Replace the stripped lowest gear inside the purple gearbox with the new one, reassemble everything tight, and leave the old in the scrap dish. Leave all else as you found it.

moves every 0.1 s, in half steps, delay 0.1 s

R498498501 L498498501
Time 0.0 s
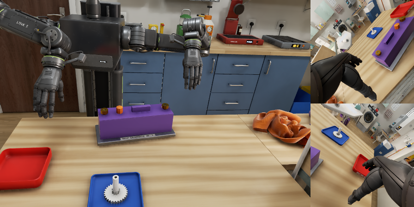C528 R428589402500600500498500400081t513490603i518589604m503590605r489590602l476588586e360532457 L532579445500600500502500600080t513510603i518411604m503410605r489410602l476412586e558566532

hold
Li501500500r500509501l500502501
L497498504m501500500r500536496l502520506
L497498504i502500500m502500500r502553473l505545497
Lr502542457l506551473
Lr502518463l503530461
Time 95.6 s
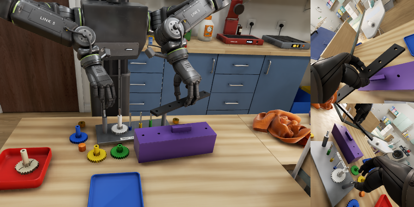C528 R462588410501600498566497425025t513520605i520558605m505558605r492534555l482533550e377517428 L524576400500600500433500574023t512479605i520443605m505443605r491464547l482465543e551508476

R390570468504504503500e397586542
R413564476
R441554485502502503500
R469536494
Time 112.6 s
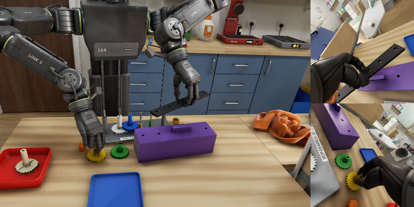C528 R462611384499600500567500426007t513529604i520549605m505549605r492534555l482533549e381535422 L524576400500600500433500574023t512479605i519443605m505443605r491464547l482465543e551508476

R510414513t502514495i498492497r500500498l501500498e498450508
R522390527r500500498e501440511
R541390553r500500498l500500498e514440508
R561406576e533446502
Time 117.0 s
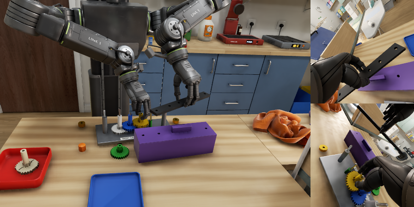C528 R493602420501600498567498426023t513522605i520557606m505558605r492534550l482535545e410526419 L524576400500600500433500574023t512478605i520443605m506443605r491464547l482465543e551508476

R498482501r500500502
R498462501
R490446483r500500502l500500502
R478440457r500500502
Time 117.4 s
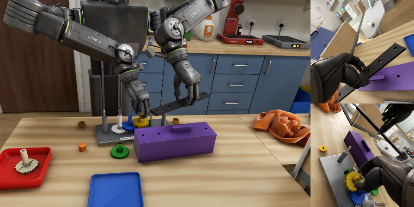C528 R493600420501600498567498426025t513521605i520558606m506558605r492534553l482533549e410525420 L524576400500600500433500574023t512478605i520443605m506443605r491464547l482465543e551508476

R465460426501500502500
R455486404e445494504
R448514392503500501500e450510501
R447532390
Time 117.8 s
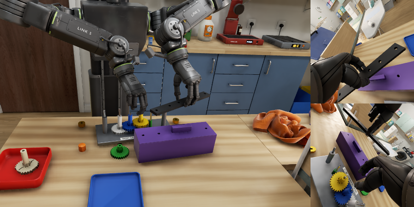C528 R488593410500600499567499426025t513521605i520558606m506558605r492534555l482533550e402521421 L524576400500600500433500574023t512478605i520443605m506443605r491464547l482465543e551508476

R452548398
R459560415500502500500
R470562443 Lm499508497
R483556470
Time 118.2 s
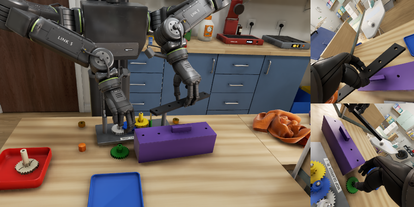C528 R481599393500600500567500426025t513521605i520558606m506558605r492534555l482533550e396526420 L524576400500600500433500574023t512478605i520443605m506443605r491464547l482465543e551508476

R492536491498500501500
R498518501
hold
hold
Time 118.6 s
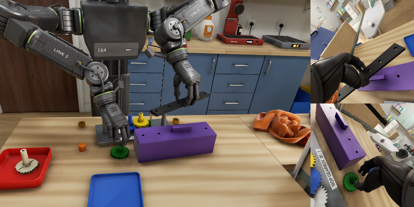C528 R478607389500600500567500425025t513521605i520558606m506558605r492534555l482533550e395531419 L524576400500600500433500574023t512479605i520443605m505443605r491464547l482465543e551508476

hold
hold
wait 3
R501512502
R501526502t500504500i500496500m500497500
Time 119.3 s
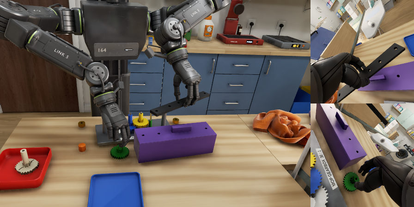C528 R478607389500600500567500425025t513521605i520558606m506558605r492534555l482533550e395531419 L524576400500600500433500574023t512479605i520443605m505443605r491464547l482465543e551508476

R501534502t500506500i500494500m500495500
R501530502i500494500m500495500e510518497
R500520504t500505500i500494500m500495500e508512498
R499510503500500500500t500505500i500494500m500495500e511502499
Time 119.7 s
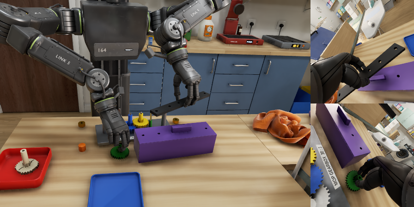C528 R479612389500600500567500425014t513526605i520552606m506553605r492534555l482533550e396534419 L524576400500600500433500574023t512479605i520443605m505443605r491464547l482465543e551508476

Rt500505500i500494500m500495500e504498500
R499500503t500500499i499498500m500494500
Rt500506498i499496499m500498499
R499496503t501513495i498494497m499497497r500500498l500500498
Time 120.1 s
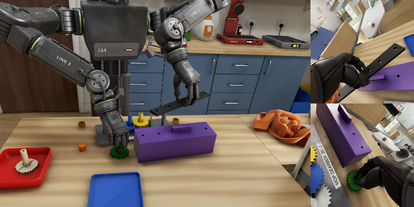C528 R479613389500600500566500425009t513527605i520548606m506548606r492534555l482533550e397534419 L524576400500600500433500574023t512479605i520443605m505443605r491464547l482465543e551508476

R499478503l501500498
R499452503i499495498m500496498r500500497
R501416502t502510497i499494498l501500498
R501390506t502510497i499493498m500495498r500500498
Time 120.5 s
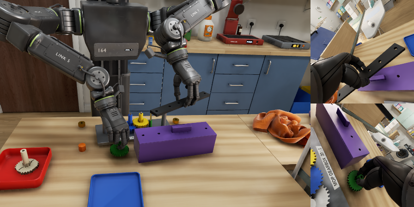C528 R479609389500600500566500425007t512530604i520549606m505550605r492534553l483533548e396532419 L524576400500600500433500574023t512479605i520443605m505443605r491464547l482465543e551508476

R512378521r500500498l500500498e495428516
R525384541t501512496r500500498l500500498e507430517
R546414570t502513496i498492497m500494497r500500498e532444512
R562448594t502514495m500493497r500500498l500500498e550462507
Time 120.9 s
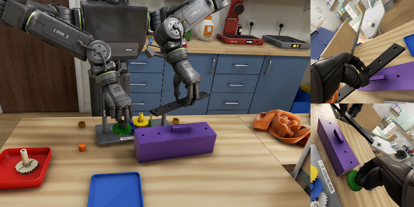C528 R481590393500600500566500425007t512530604i520548606m505549605r492533550l482533546e395521421 L524576400500600500433500574023t512479605i520443605m505443605r491464547l482465543e551508476

R573480608r500501498e570476502
R575498614l500501499e581486501
R573508613i498492497l500501499e586494502
R569514606e588498506
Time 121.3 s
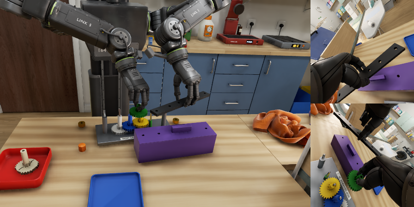C528 R493586409500600500566500425006t512530604i520548606m506549605r492534548l482534544e404516422 L524576400500600500433500574023t512479605i520443605m505443605r491464547l482465543e551508476

R551518582r499501499l500501499e571508504
R532522553e549514502
R516516528e527516499 Lt503482494
Re511510499
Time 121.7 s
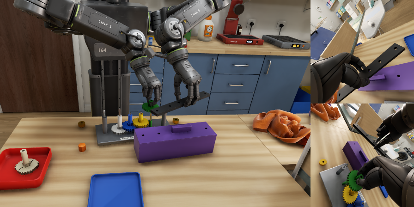C528 R501589422499600500566500425006t512530604i520548606m506549605r491535547l482535543e417516423 L524576400500600500433500574023t512479605i520443605m505443605r491464547l482465543e551508476

R500502504
hold
hold
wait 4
R499504503496500497500
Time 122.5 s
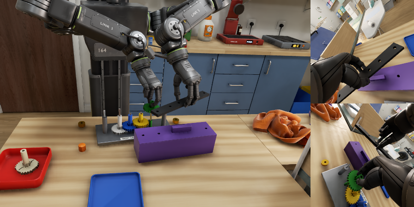C528 R502590422500600500566500425006t512530604i520548606m506549605r491535547l482535543e418517423 L524576400500600500433500574023t513478604i520443605m505443605r491464547l482465543e551508476

R497508504494500494500
R497512504494500494500
R497512502
R498512501
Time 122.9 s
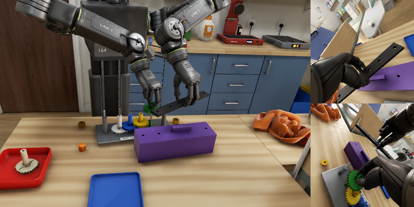C528 R502592423502600498566497425006t512530604i520548606m506549605r491535547l482535543e418518422 L524576400500600500433500574023t513478604i520443605m505443605r491464547l482465543e551508476

R498512501
R499508503
Lt501482495
hold
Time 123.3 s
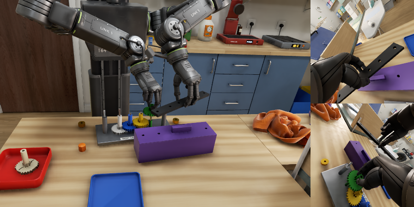C528 R502594422502600497566496425006t512530604i520548606m506549605r491535547l482535543e418520422 L524576400500600500433500574023t513478604i520443605m505443605r491464547l482465543e551508476

hold
hold
R499514503
R498530501
